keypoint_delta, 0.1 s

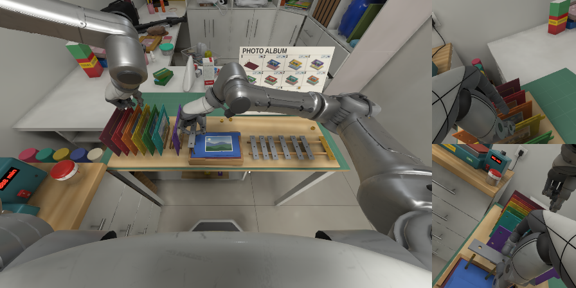R -85 415 335, -12 99 -10, -99 -12 1, 6, tips 17 35 122, 18 66 124, 7 48 71, -11 45 63. L -295 351 427, 5 93 36, 100 -5 -3, 5, tips 16 -35 134, 17 -66 136, 7 -47 80, -11 -44 71. Base. Head 0 55. Camera 540, 0 82 57, 100 0 0

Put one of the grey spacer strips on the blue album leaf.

R499502500494499500505500500t500503499i501495498m500500501r500500501 L497520497493501505484498504t500499500i500500500m500500500r500500499 B500500500 E500500
